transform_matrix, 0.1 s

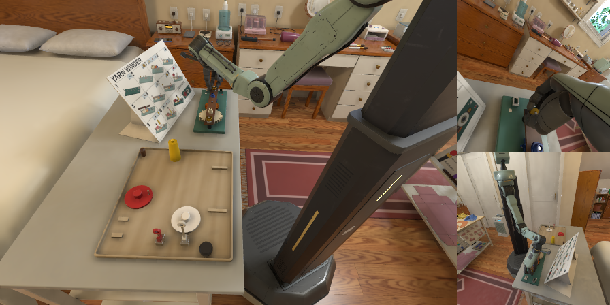R 678 110 77, 1 0 -100, 53 -85 0, 14, tips 24 39 148, 30 66 147, 5 80 150, -13 52 68. Base. Camera -282 526 630, 62 -35 -70, -45 -89 5
matrix: 0.846 0.534 0.008 0.678 0.534 -0.846 0.001 0.110 0.007 0.003 -1.000 0.077; gripper: 0.014; thumb: 0.024 0.039 0.148; index: 0.030 0.066 0.147; middle: 0.005 0.080 0.150; ring: -0.013 0.052 0.068
base: 0.000 0.000 0.000

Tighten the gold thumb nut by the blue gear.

matrix: 0.844 0.536 0.000 0.675 0.536 -0.844 0.001 0.109 0.001 -0.001 -1.000 0.076; gripper: 0.036; thumb: 0.019 0.027 0.149; index: 0.031 0.082 0.149; middle: 0.007 0.088 0.150; ring: -0.013 0.049 0.075
